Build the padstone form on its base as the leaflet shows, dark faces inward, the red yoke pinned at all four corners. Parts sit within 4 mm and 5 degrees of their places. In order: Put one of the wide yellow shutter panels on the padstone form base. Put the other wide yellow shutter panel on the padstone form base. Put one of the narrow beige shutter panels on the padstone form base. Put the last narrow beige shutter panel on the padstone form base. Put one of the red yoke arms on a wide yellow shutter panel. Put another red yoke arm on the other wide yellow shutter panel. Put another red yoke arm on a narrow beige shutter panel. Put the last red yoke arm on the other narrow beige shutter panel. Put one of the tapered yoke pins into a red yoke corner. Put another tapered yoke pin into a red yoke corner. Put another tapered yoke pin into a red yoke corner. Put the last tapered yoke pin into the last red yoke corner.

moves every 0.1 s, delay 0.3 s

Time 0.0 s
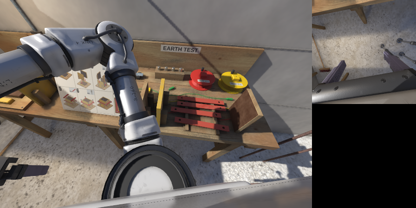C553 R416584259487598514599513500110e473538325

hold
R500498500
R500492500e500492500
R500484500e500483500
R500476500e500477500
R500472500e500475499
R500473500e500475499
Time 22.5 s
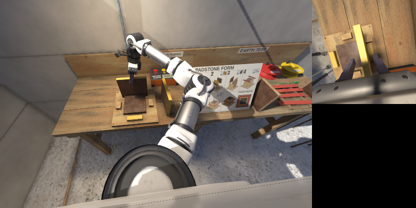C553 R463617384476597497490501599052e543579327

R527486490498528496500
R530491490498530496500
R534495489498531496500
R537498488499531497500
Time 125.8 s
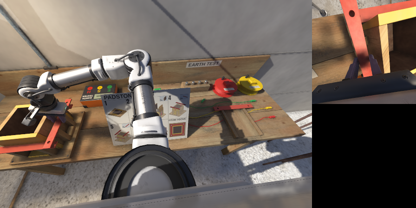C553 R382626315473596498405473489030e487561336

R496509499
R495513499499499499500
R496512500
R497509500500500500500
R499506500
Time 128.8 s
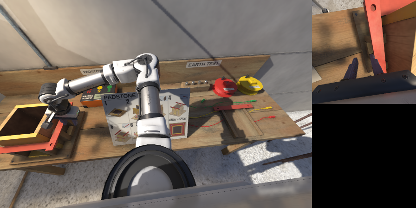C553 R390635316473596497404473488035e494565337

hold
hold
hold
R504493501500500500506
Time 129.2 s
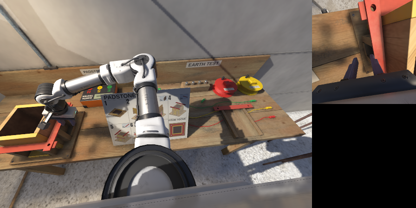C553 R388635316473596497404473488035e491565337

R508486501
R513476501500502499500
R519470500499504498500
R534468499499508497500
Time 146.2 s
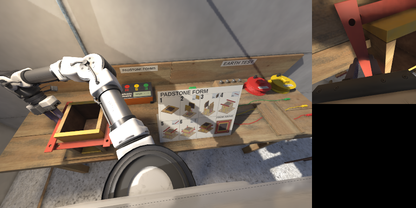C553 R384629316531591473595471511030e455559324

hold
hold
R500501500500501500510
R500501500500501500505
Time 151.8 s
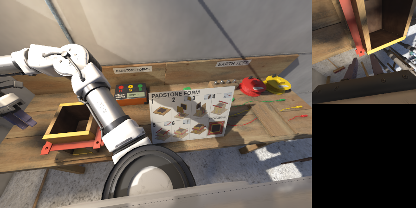C553 R377605298532591473595471512035e447548317

B503457499
B503458499
B503460500
B503463500
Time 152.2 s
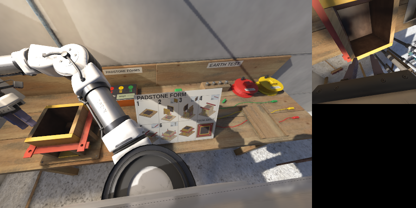C553 R377605298531591473595471512035e447548317

B503467500
B502473500
B502479500
B501485500
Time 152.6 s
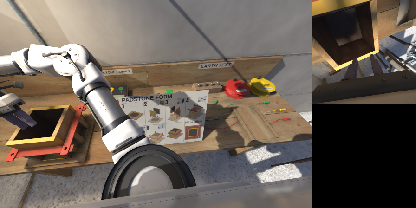C553 R377605298531591473595471512035e449548317

B501491500
hold
hold
hold
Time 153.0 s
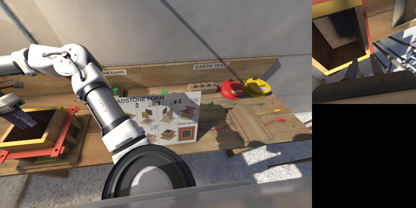C553 R377605298531591472595471512035e448548317

hold
hold
hold
hold
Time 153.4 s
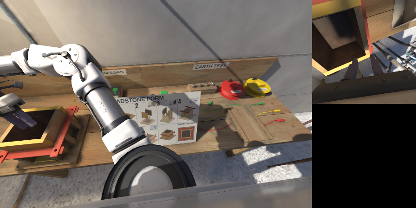C553 R377605298531591473595471512035e449548317

R503494502
R509487504501500501500
R519483509503500501500
R530483515504500502500
R543485522504500502500
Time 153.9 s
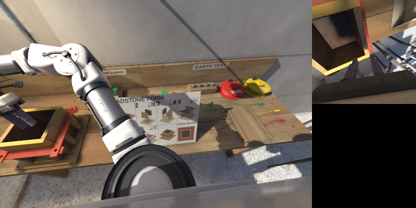C553 R378603299531591473595471512035e450547317

R552486526504501502500e555488521
R558488528505501501500e561493520
R561490530505500501500e563503520
R562491531506500502500e565501514
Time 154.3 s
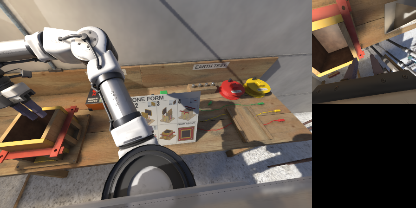C553 R392597306529593478596473510035e463540322

R561491531506501503500
R562493531507501502500
R562495531506500502500
R562497531506500502500
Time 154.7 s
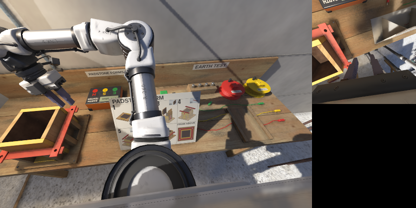C553 R417593318525596485597476507035e489539329

R562499532506501502500
R562501531506501502500
R561503531506500502500e559509481
R561504531506500502500e556512478
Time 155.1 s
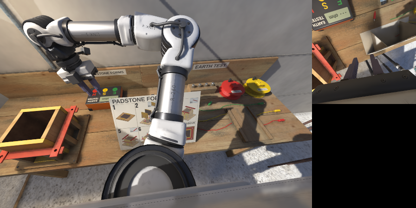C553 R442591331521598494598479504035e517535327

R562505531506500502500e553514475
R562506531505501502500
R562507530505501502500
R561509531506501502500
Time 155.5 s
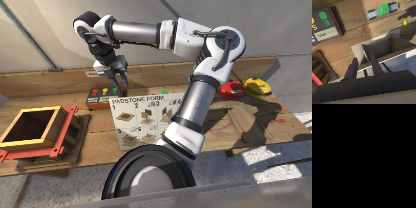C553 R467592344517599502598483502035e541538318

R561510531506500502500
R561510530506500502500e532512469
R562510530506501503500e528510469
R562511530506501503500
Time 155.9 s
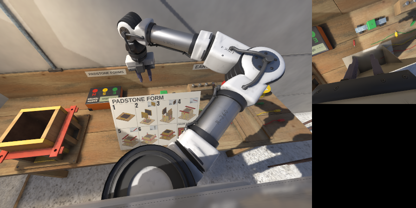C553 R493595356514599509599486500035e561544307

R561511531506500503500
R561511531506500502500
R561510530506501502500
R561511530506501503500
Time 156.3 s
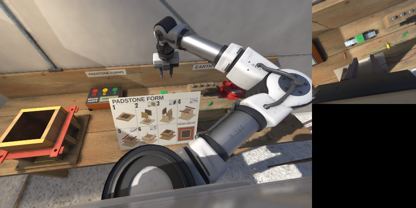C553 R518599369509598517600491499035e573550294

R560513530507501503500
R558520529507501503500
R554529527507501503500
R544540523505500502500
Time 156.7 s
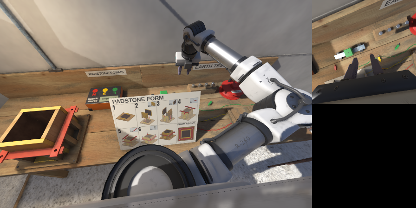C553 R544604382505597524600495497035e579558287

R533547517503500501500
R519547511
R510541505
R503529502
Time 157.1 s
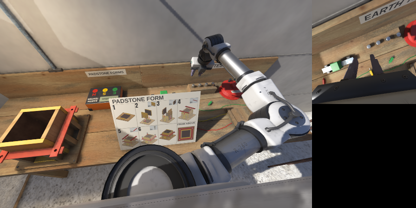C553 R564617392502595532600499497035e582568285

R501519501
R500510500
hold
R499500500
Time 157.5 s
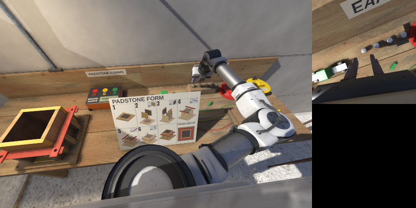C553 R568632394501595532600500497035e582577285

hold
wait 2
R500504503
R500509505
R500517508
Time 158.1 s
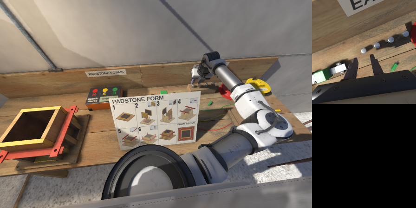C553 R568634394502595532600499497035e582579285

R501521510501500500500
R501523510
R500522508
R500517506
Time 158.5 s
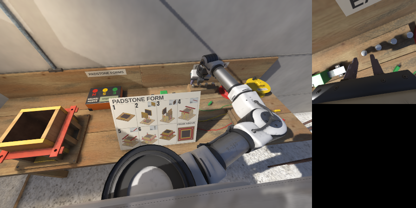C553 R568639396501595532600500497035e581580287

R501511504
R500506502
hold
R500500500
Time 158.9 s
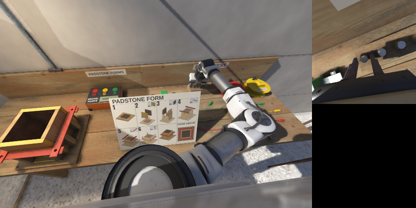C553 R568647399501594533600500497035e579585290

hold
R500500500500500500465
R500500500
hold
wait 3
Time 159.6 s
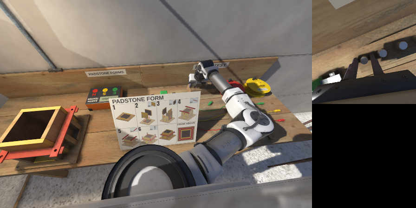C553 R568648400502594533600500497035e579586290

R500499500
R500492500
R500483500
R499472500
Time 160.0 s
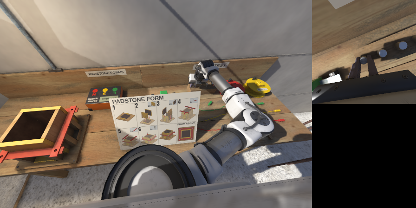C553 R568648400502594533600500497019e579586290

R498464500
R493456499
R485453496e501480499
R467455491500497500500
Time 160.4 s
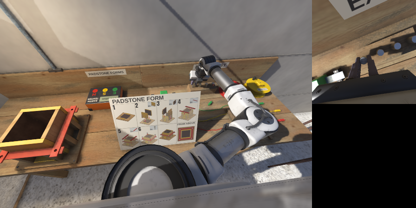C553 R568638400502594533600500497019e579580290

R451462487500493500500
R440474483499492500500
R435484482499492500500
R433491481500492500500
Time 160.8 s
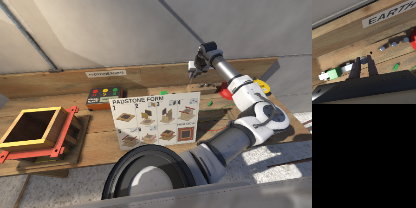C553 R559622397501594534600499499019e580575290

R433493481500492500500
R433494481500492501500
R432494481500493501500
R432494481500493500500
